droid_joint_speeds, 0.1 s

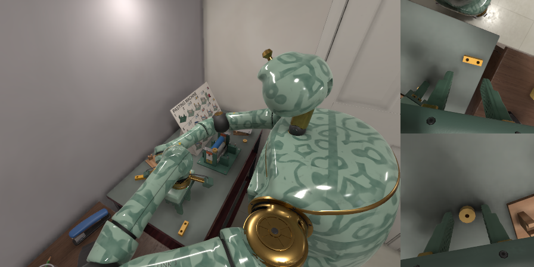R joints 83 1 -86 74 -142 107 -24, 499 47 818, 0 1 -100, 89 -45 0, 44. L joints 95 44 -79 135 133 -121 -43, 356 153 951, 0 0 -100, -8 100 0, 44. Torso joints 261. Base. Camera 125 425 1514, 40 -69 -61, -88 -48 -3

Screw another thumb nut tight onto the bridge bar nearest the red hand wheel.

[0.00, 0.00, 0.00, 0.00, 0.00, 0.00, 0.00, 0.60, 0.00, 0.00, 0.00, 0.00, 0.00, 0.00, 0.00, 0.60, 0.000, 0.000, 0.000, 0.00]
